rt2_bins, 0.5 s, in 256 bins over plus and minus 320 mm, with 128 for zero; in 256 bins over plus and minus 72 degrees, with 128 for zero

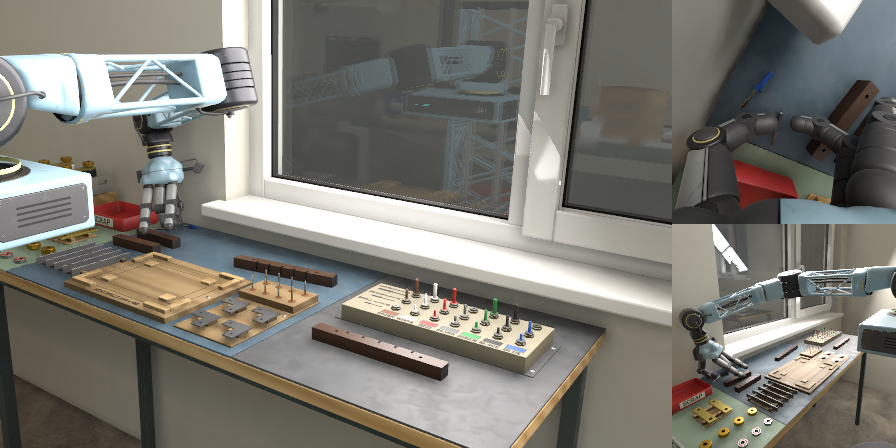R 724 313 13, -9 -27 -96, -85 -47 21, 14, tips 0 -20 158, 30 119 162, 0 18 160, -30 119 162. Camera -450 -945 509, 80 53 -27, 55 -83 2

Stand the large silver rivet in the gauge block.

0 128 128 125 128 128 128 231 128 128 128 128 128 128 128 128 128 128 128 128
